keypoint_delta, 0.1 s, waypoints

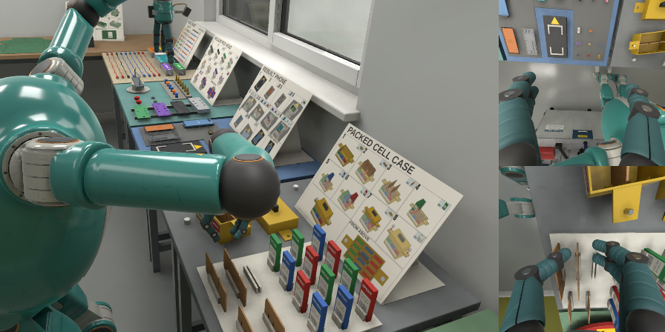R -27 608 806, 2 100 0, 91 -2 42, 30, tips 0 -24 145, 12 23 147, -12 23 147. L -239 291 1266, 0 100 -1, 38 -1 -92, 126, tips 0 75 145, 12 -74 147, -12 -74 147. Base. Camera 696, 2 46 89, 100 -5 0

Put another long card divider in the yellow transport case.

R510502460492500496502502496t500500500i500500500m500500500 L500500499500501502500499502 B500500500
